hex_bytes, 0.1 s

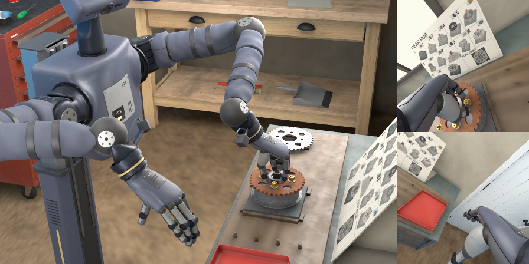R -88 720 933, 0 100 0, 91 0 -42, 96, tips 15 -12 123, 21 106 124, 4 106 125, -13 107 122, -28 104 102. L 170 854 1295, 0 100 1, -100 0 5, 9, tips 15 -29 124, 15 -65 126, 6 -43 70, -10 -41 62, -21 -39 57. Base. Camera 1826, -2 48 88, 100 4 0

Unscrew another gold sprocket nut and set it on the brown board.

8008008008008008000008008008008008008008008008008008008008008008008008008007E57F3A6DE778008008008008008008018038138047FE8177FC80180C800800800
